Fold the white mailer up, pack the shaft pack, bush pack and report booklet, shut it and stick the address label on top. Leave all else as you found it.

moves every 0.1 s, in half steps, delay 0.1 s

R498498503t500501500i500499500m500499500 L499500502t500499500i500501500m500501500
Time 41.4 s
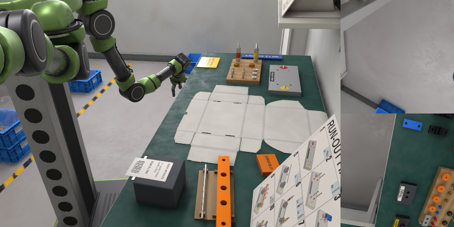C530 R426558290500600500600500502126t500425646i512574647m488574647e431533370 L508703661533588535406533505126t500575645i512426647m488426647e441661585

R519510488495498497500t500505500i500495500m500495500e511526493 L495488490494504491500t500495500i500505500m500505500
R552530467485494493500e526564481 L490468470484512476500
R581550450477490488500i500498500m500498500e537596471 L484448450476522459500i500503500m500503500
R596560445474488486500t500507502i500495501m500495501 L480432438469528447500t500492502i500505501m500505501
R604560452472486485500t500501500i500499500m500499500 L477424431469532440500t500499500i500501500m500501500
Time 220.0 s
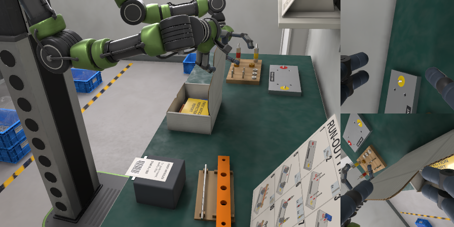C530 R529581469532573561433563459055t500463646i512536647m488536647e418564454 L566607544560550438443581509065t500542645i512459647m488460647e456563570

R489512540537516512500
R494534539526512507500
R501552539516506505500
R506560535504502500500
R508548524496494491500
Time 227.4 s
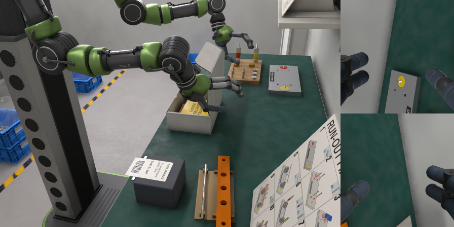C530 R536607448585550516552418475065t500459646i512541647m488541647e414566457 L566608543560550438443581509065t500542645i512459647m488460647e456563570

R461502532500514500500 L448504489501486498500
R454504521500526500500 L448504503501476498500
R450504516500534500500 L451504514500468500500
R452506517500538500500 L451504514500462500500
R453506522503538499500 L447506509497462501500
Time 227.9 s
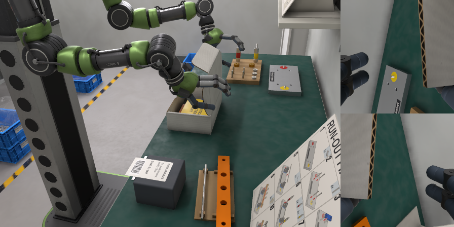C530 R527609453586551504549419469064t500459646i512541647m488541647e403568460 L556609542568550447442582504064t500541645i512459647m488460647e442567568

R456504532503534499500t500498500 L446504499497464501500t500501500
R463504540501528498500i500499499 L445504489497470501500
R475504548501520498500t500497500 L449504475498480499500t500502500
R484504551 L455504467498488499500
R493502552 L463504458t500502500
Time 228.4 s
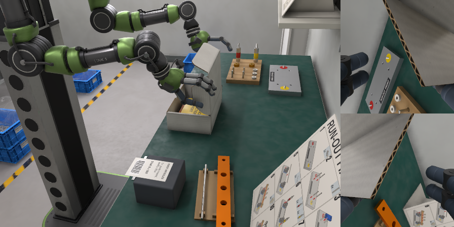C530 R518610459585551485541419458064t500459645i512540647m488541647e392568462 L545609543578551464443581490064t500540645i512459647m488460647e425568568

R500500552503498499500t500498500 L470502457497500501500
R504498538509486501500 L482500465494514506500t500502500
R507496523514472504500 L492496476491526511500
R507494511517462503500 L498494485490536512500
R507494507514458504500 L500492488491540511500
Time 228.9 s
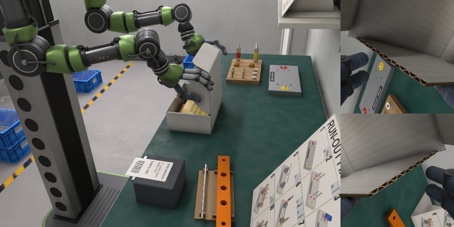C530 R518610469585552492544421457065t500458645i512540646m488541647e393568463 L539610535575552459440579491066t500542645i512459647m488460647e422568568

R506494506511458502500 L499494490493544507500t500500501
R503496507506456502500 L498496492495546504500
R503496507503456499500 L500498493498546503500
R503498507501456498500 L500500493499544502500
R500500507497456498500t500501500 L495500492501544498500
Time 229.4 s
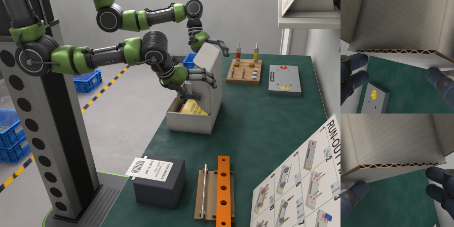C530 R520609471581553523558425469065t500457645i512540646m488541647e399568462 L539610532555553435435576508065t500542646i512459647m488460647e434568568

R495504508493458496500 L490502494504542493500
R484506514484462492500 L479506496508538484500t500500499
R476508520477468488500 L469508497512534477500
R471508524472470485500 L460510496513530473500
R468508525471472482500 L460508496515528469500
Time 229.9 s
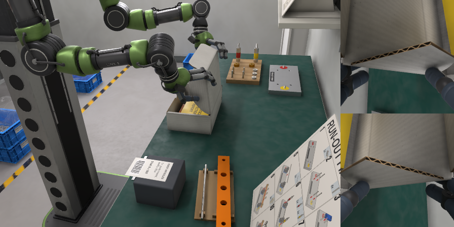C530 R519610474574553542560421494064t500459645i512541646m488541647e402568461 L537611531537553423447580530065t500541646i512459647m488460647e439567568

R469510523471472482500 L462510497515528469500
R470512521471474482500i500499501 L463512498514528466500
R473514521470474481500 L465514499514526466500i500501500
R473516521468476480500 L463516498515524465500
R467520522468480480500 L461520499514518466500
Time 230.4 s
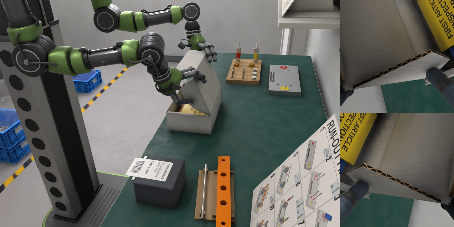C530 R512613478571553546547415524066t500458645i512542647m488541647e395568462 L529613530532553422476585547066t500542645i512459647m488460647e428568568

R463526521470486481500i500498500 L457528501513514468500
R461532520475492484500 L455534504513508473500t500498500
R464536520480496487500i500497500 L459536505509504478500
R475526513t500502500 L472526503i500502500
hold
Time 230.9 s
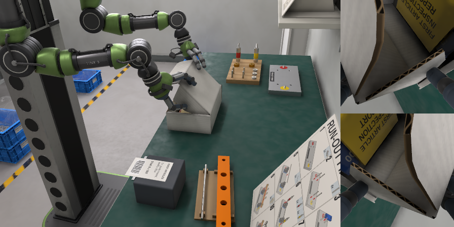C530 R505619483573553542533418546066t500457645i512541647m488541647e384568462 L521619531536553424500582557066t500543645i512459647m488460647e414568568

Ri500498499 L493504500501500498500t500497501
hold
Rt500503500
Lt500497500
L498496503500498500500t500500499i500499500m500498500
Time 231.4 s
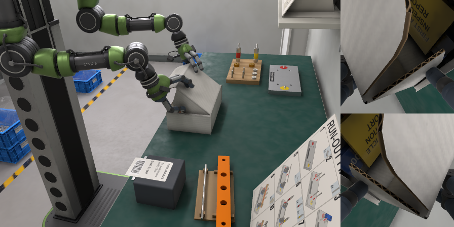C530 R504621483574553541532418548065t500457645i512540646m488541647e383568462 L519621531537553424502581558065t500542646i512459647m488460647e412568568

L501478522496492502500
Rt500503500i500499500 L505460541491484506500t500501500i500498500m500498500
L506456546485474512500
L506466539479464518500t500501500
L504476531474456522500t500501500
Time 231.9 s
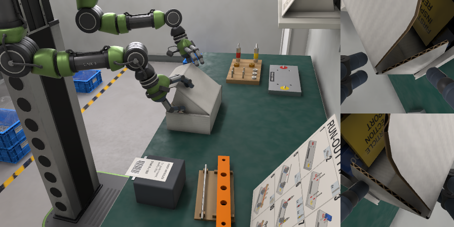C530 R504621483574553541532418548065t500458646i512541646m488541647e383568462 L520616537542551425494584554068t500543646i512458647m488458647e411568567

L503480528471450524500
L503478528470444526500
L505476527469440530500
L505476527467436534500
L506474525467434538500
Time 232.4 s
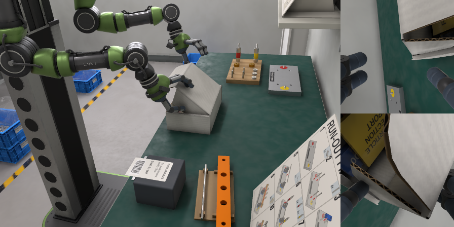C530 R504621483574553541532418548065t500458646i512541646m488541647e383568462 L522611543561546435461588526069t500544646i512458647m488458647e409567566

L505472522466430542500
L504468519466430547500
Ri500497501 L502468515466430550500
L499466513469432553500
L495468508468434558500
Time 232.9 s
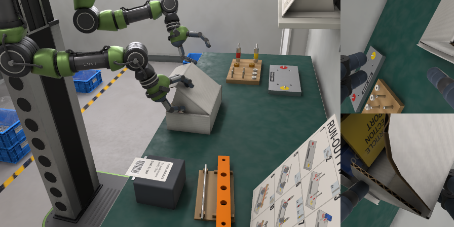C530 R504621483574553541532418548065t500458646i512541647m488541647e383568462 L524605548573554458434571476069t500544646i512458647m488458647e409567566

Ri500497500 L491468504466438561500
L486472496464440565500
L483474489463444566500
L477478483463446566500
L472482477462448568500
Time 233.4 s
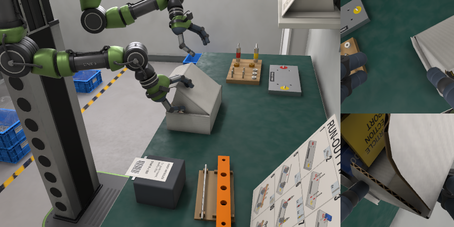C530 R504621483574553541532418548065t500458646i512541647m488541647e383568462 L522599549557577473433525430069t500544646i512458647m488458647e417568567

Ri500498499 L468484472462448568500
L465486469461450570500
L465486466461450570500
L461490464461450570500
L460492463461452570500
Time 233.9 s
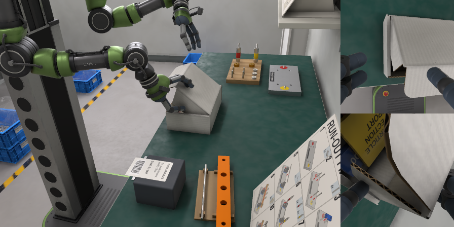C530 R504621483574553541532418548065t500458646i512541646m488541647e383568462 L514596542524590465467473410069t500544646i512458647m488458647e423568568

Ri500497500 L460496463461454570500
L461502464462458568500
L464508463464462565500
L468514465464466560500
L469516466467470555500
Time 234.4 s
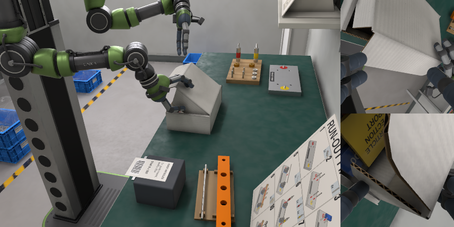C530 R504621483574553541532418548065t500458646i512541646m488541647e383568462 L506595533493581442520444420069t500544646i512458647m488458647e421568567

L473520468470474552500
L476524471472476548500
Rt500503499 L479524473472478544500
L479524477475480539500
L485516486483486527500
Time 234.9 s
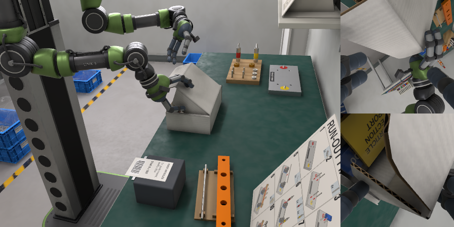C530 R504621483574553541532418548065t500459645i512541646m488541647e383568462 L500599526479559422558443441069t500544646i512458647m488458647e417568566

Rt500502500
L497500498
Ri500497500
hold
L500500500t500496500i500504500m500504500
L507506500500502500500t500495500i500505500m500505500
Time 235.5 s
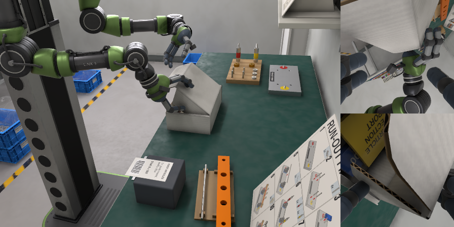C530 R504621483574553541532418548064t500459645i512541647m488541647e383568462 L498601524477550417568447450069t500544646i512458647m488458647e415568566

Rt500501501 L517512499
L521524497t500499500i500501500m500501500
L519534496500502500500t500496500i500503500m500503500
L519540496t500497500
Ri500497500 L520540494502500501500
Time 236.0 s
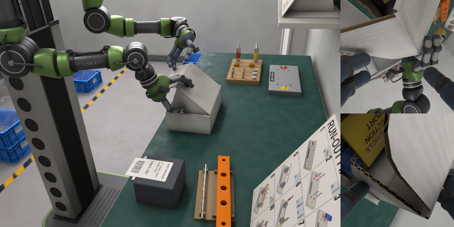C530 R504621483574553541532418548064t500459646i512540647m488541647e383568462 L502605523476550417568447449060t500539646i512462647m488462647e419568567

L526538493502496504500t500494499i500506499m500505499
L530534490503494507500t500500499i500502500m500501500
L533532493504490512500t500501500i500502500
L531530491505488518500i500502500
Rt500502499 L522522495
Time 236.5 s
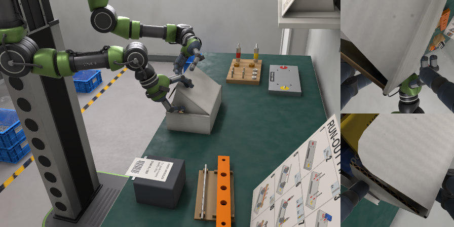C530 R504621483574553541532418548064t500458646i512540647m488541647e383568462 L508613521476550417571451450054t500535645i512463646m488465646e426568568

Ri500499500 L511512498503496507500
hold
Ri500502500 Li500504500
hold
R498496499 L500502500500498500500i500505500
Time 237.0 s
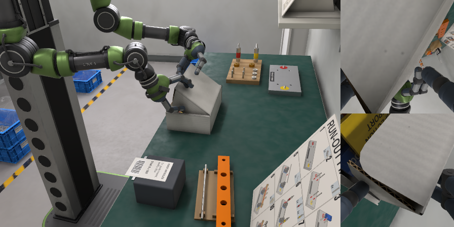C530 R504621483574553541532418548064t500459645i512539647m488541647e383568462 L510616521476550417576457452056t500537646i512462646m488465647e429568568

R495486490 L501514503504492509500
R491476477 L500528504506486520500i500506500
R487468468 L497540505507484526500
R485468464t500500501 L494544506507484526500i500505500
R480470461 L489544507508484524500
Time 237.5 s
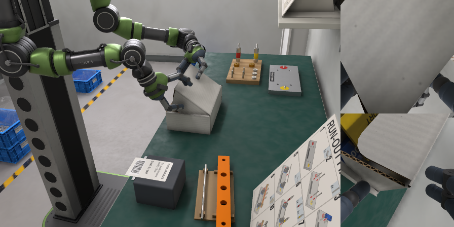C530 R502617479574553541532418548063t500460645i512540647m488541647e381568462 L511621521476550417585469457056t500538646i512464647m488465647e429568568

R475474461t500499500 L483542508507486523500t500498500
R472476461t500499500 L473532509505490518500t500499500i500504500m500501500
R476478463 L465522511t500495499i500505499m500504499
R483484475 L462522511502498501500t500492499i500507499m500506499
L461526513m500504500
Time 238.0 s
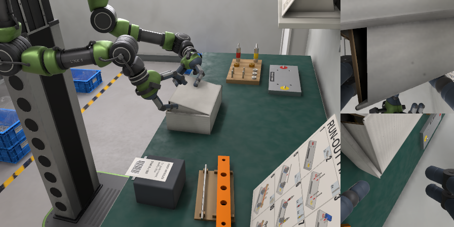C530 R498611471574553541532418548064t500459646i512540647m488541647e376567464 L506628523476550417591481463056t500540645i512466647m488467646e426568568

L468528510499502497500t500498500i500497500m500497500
L477528507
L483526504499502497500
L489524502i500498500
L490516501501502498500t500498500
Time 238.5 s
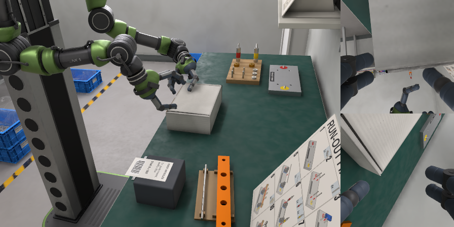C530 R497611470574553541532418548064t500459646i512540647m488541647e375567464 L501634525477550416590479462056t500539645i512465646m488465646e423568568

L493508500t500497500
hold
L496506500t500495500
Lt500494500
Lt500493500
hold
R500500500 Lt500492500
Lt500492500
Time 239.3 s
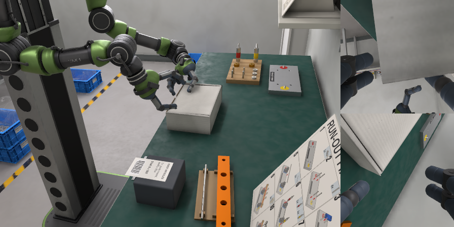C530 R497611470574553541532418548064t500459646i512540647m488541647e375567464 L501635525477550416590477462057t500539646i512465646m488465646e424568568

Lt500491500
hold
Lt500491499
Lt500490499
R500498500
R492504479499504502500t500508500i500492500m500492500 L493496500t500490499
R477514438500512504500t500512500i500488500m500488500 L493478503t500490499
R462524403502520508500t500512500i500488500m500488500 L494454510t500491499
R454526381506524509500t500511500i500489500m500489500 L498430522t500501500
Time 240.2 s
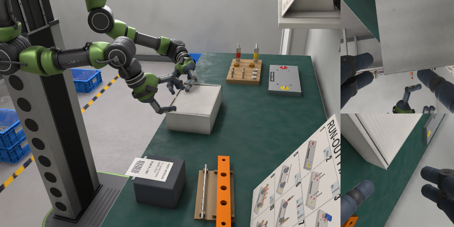C530 R495612464575554538535419547049t500466646i512533647m488533647e375567465 L501633525477550417590478462048t500530645i512465646m488465646e423568567

R450526374512526510500t500504499i500497499m500497499 L497434524t500506500
R450522366515528510500t500503500i500497500m500497500 L498458518t500507500
R448518365513530506500t500503499i500498499m500498499 Lt500505500
R446512364506532502500t500506498i500495499m500495499
R441510366501530498500t500501500i500499500m500499500
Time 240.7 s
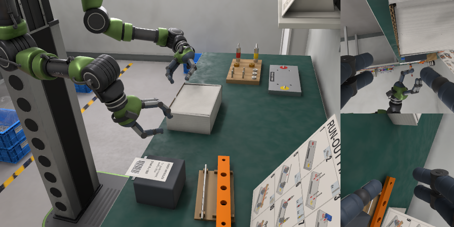C530 R485617435578556528548418531034t500474645i512525646m488526646e377567471 L500623529476550417590479462054t500536645i512465646m488465646e418568566

R432508367499528497500t500503500i500498500m500497500
R426506370504528498500t500499501i500501501m500500501
R419504373508528498500t500503500i500497500m500497500
R413508379512530496500t500498501i500500501m500500501
R406518386509530494500
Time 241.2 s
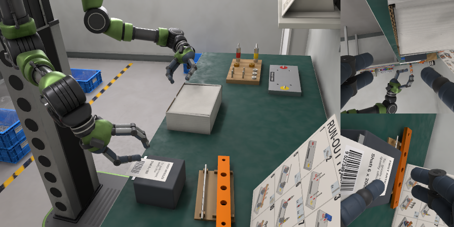C530 R469619405583554513552416517028t500477645i512523646m488523646e383568473 L500623529476550417590479462054t500536645i512465646m488465646e419568567

R400526396506530494500i500501500m500501500
R396534406502530494500t500499500
R395534415503530495500 L497498501
R394528421506528494500
R415518437507522493500
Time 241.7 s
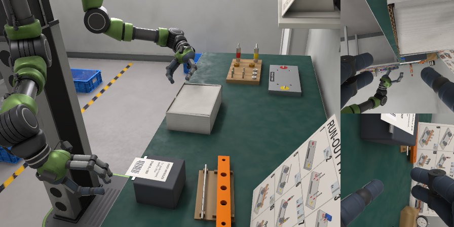C530 R448625383587549496549413501031t500475646i512524646m488524647e389568469 L500623529476550417590479462054t500536645i512465646m488465646e419568567

R448508462505512496500
hold
hold
hold
hold
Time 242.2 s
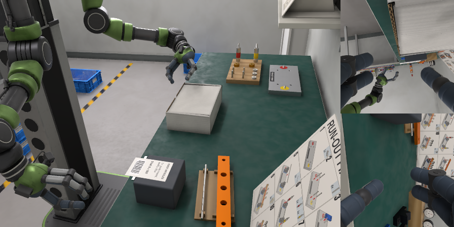C530 R439627376588547491547412495031t500475646i512524646m488524647e391568465 L500623529476550417590479462054t500536645i512465646m488465646e419568567

hold
hold
L499500502
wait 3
B500504500
B500515500
